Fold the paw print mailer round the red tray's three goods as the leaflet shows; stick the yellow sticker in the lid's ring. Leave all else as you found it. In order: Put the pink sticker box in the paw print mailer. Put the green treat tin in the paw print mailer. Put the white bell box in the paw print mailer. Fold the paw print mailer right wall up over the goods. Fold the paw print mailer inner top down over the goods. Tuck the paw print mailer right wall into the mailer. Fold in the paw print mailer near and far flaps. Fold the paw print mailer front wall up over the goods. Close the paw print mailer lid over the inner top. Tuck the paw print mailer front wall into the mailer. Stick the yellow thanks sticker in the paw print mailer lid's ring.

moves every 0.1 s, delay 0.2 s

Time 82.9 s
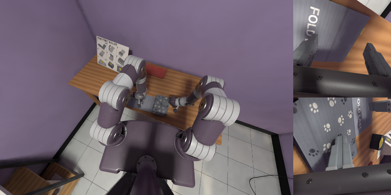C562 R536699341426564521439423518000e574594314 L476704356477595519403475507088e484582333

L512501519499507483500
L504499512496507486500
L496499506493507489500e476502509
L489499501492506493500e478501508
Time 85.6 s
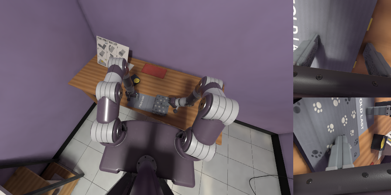C562 R536701341426564521439423518000e575596315 L466717363504600498404504527088e463594344

R500505499 L506502498500501500500
R500507499 L511502497
R500507499 L512502496
L510502496
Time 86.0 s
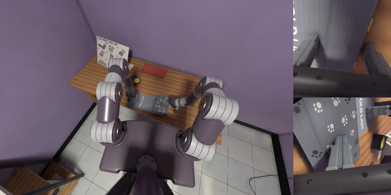C562 R536701342426564522439423517000e575597315 L468717363503600500404503528088e465594344

L508501497499500500500
L507501497499500501500
L506500497500500503500
L506499497501500505500
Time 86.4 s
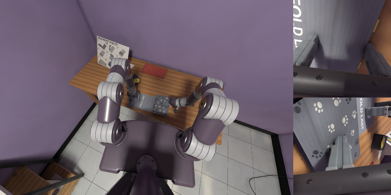C562 R537701342426564522439423517000e576597315 L470717362503600500404503528090e467594344

L506498496501500507500
L507497496502500508500
L507497496502501510500
L507497495502501511500
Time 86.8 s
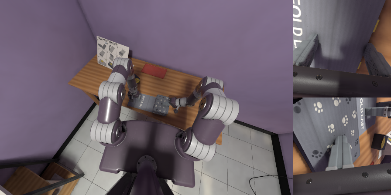C562 R537701342426564522438423518000e576597315 L470716363492600502404492527090e472593341

L508497495503501511500
L508498495503501509500
L507500496501501505500
hold
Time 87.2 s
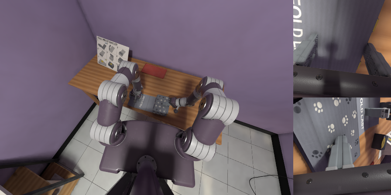C562 R537701342427564522438423517000e575597315 L470714363476597507407475526089e478593337

hold
hold
L497503499498500496503
L491504501498500494500
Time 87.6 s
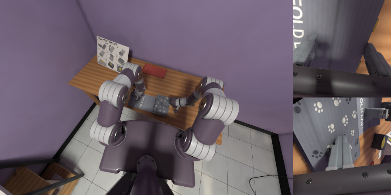C562 R537701342426564522438423517000e575597315 L471713362470595509409469526089e481594335

L490505501497500492500
L491506501497500491500
L494506501497500490500
L495506502497500490500
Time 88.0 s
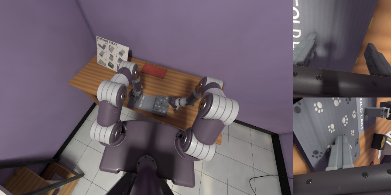C562 R536701342426564522439423517000e574597315 L468714363478597507407477527093e475593337

L497506502497500491500
L498505502497500491497
L503504501499500494500
L509502499
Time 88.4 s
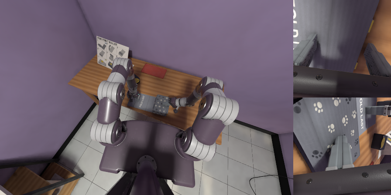C562 R537701342426564522439423517000e575597315 L467716362494600502404493528092e468593343

L510500496500499503500
L507498497501499507500
R496505500 L506497497502500509497
L507496496503501510500e522499490
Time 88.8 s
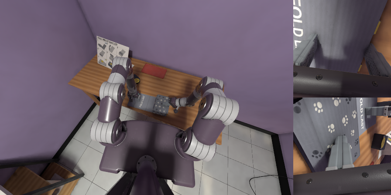C562 R537701342426564522438423517000e575597315 L470717362498600501404498528091e469593345

L508495496503501512500
L509496495504501513500
L511496495504501513500
L514496494502500510500
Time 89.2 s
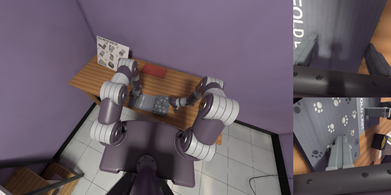C562 R537701342427564522438423518000e575596315 L471714362480598506406479527090e478592340

L517494493501500505500
L521494492499501497500
L524495491496501489500
R496504500 L520497494496500489500
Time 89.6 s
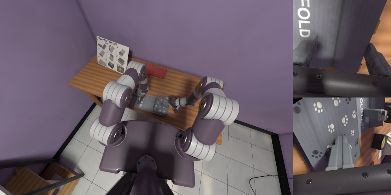C562 R537701342426564522438423518000e575597315 L476709361462592511412461525090e489591334

R496502499 L514500497498500493460
L505502499500500497460
L495502500500500499460
L489501502501500504464
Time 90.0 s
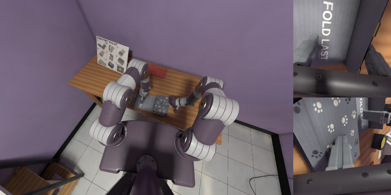C562 R536701342426564522438423518000e574596315 L483708358472596508408471527074e489588334

L487501503503500511466
L490500502505500515500
L496503500504501514500
L498504500503501509500
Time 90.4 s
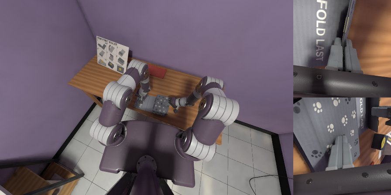C562 R537701342427564522438424518000e575596315 L478708360461592511412460525002e492591333

hold
hold
L497499500
L501480499500501502500
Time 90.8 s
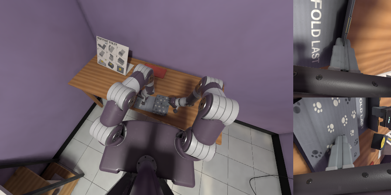C562 R536701342426564522439423518000e574596315 L478708360451586514417449523002e494594332

L506458498501501504500
L513449496
L518451495
L523454494
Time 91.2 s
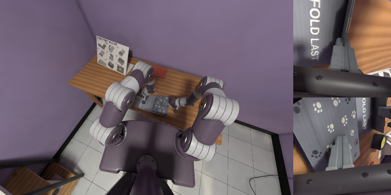C562 R536701341426564522439423518000e574596314 L480700359450585514418448524002e496587329

L527457492
L531460491500500499500
L535463490500501496500
L540467489499501494500
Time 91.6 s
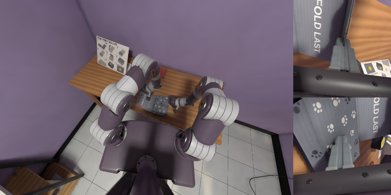C562 R536701342426564522439423518000e574596315 L491678355450585514418448524002e499569318

L543473488499501494500
L547479487499500493500
L543485488499500493500
L515494497499501493500
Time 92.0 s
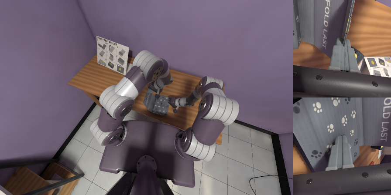C562 R536701342426564522439423518000e574596315 L506666351455588512415453525002e502563312

L485501506500501494500
L470506510500500495500
L467509511500500496500
L469512510500500497500
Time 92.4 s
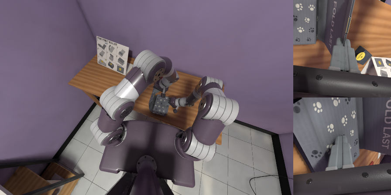C562 R536701342426564522439423518000e574597315 L512663349462592510412461526002e501560311

L472513508500500497522
L483508505
hold
hold
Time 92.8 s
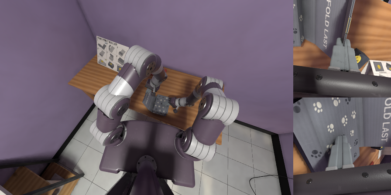C562 R536701342426564522439423518000e574596315 L500667353466594509410465527014e494559315

L500497499
L503488498
L507479498
L508475497
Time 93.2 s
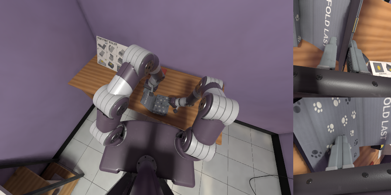C562 R536701342426564522439423518000e574596315 L498668354467594510410465526024e493559315

L507477497
L504486498
L501495500
hold
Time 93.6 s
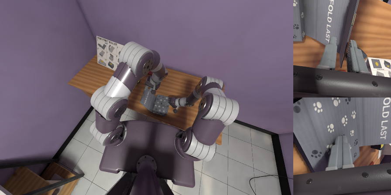C562 R536701342426564522439423518000e574596315 L501658352467594510410465526024e492554311

hold
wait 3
L498500500
hold
hold
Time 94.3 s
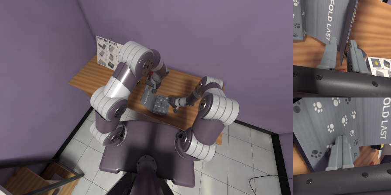C562 R536701342426564522439423518000e574596315 L502657353467594510410465526024e492554310

hold
R501500498 L491499502502500495500
R504497496 L483498504504500491500
R506494496 L479498505505500489500
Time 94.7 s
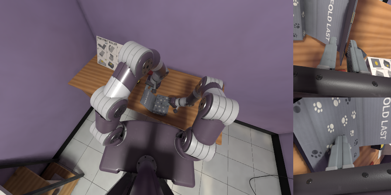C562 R536701341426564522439423518000e574596315 L500657353469595511409467526024e490553310

R509493495 L479498505505501489503
R525496491 L472498507504501486500
R540500488 L466500509503502484503
R541510487 L470507508500502485500
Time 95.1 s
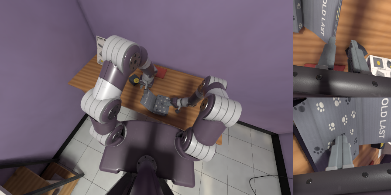C562 R540699340427564522438423518000e577594313 L492657355484597517405480525027e482548308

R532521489 L478515506498502487505
R517532494 L486526504498502490500
R502537500 L492534502498501491506
R484528504 L496537499498501492500
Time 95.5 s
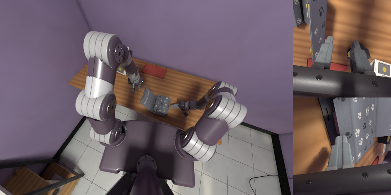C562 R556705335426564522439423518000e589599309 L481662359506598516404501528035e469547312

R472516507 L498536498498502492506
R476510505 L500533497497502491500
R486508502 L506528496497502489510
R495505501 L524511491495503487500e500518506
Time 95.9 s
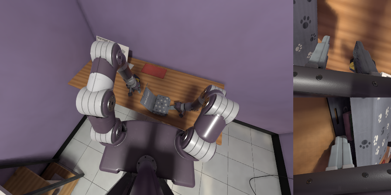C562 R549716337426564521438423518000e586610311 L480678359518598512405514530047e465558320

L541496487492503486517e509506503
L545493487489502486500e512506505
L542498487488502486514e511512510
L540505487487502486500
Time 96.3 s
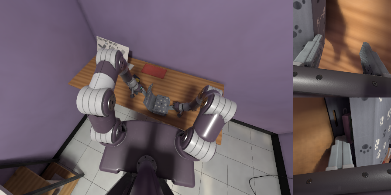C562 R548717338426564522438423518000e584612313 L493682355538592500412537529074e466568325

L540511487487501486506
L538515488490501486500
L535516488494501486500
L532516488496500488500
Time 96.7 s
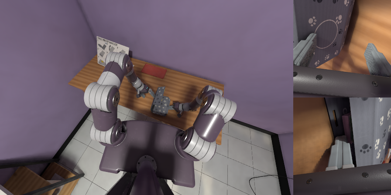C562 R548717338426564522438423518000e584613313 L510687351555582485422558523094e471578330

L529516489497500490500
L526514490
L523510491
L514504494
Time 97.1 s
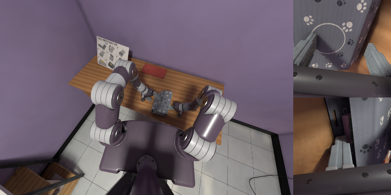C562 R548717338426564522438423518000e584613313 L521693348566573481430569520094e474587332

hold
L501499498
hold
L500501499
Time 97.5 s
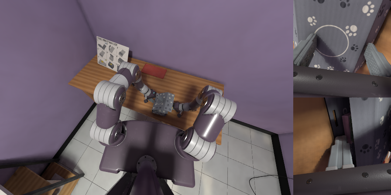C562 R548717338426564522439423518000e584613313 L526695346566572481430569520094e478590332

L499505500
R499502499 L499509500500500501500
R509498496499500497500 L500508499501500502500
R522493492498500493500 L501505499501500503500
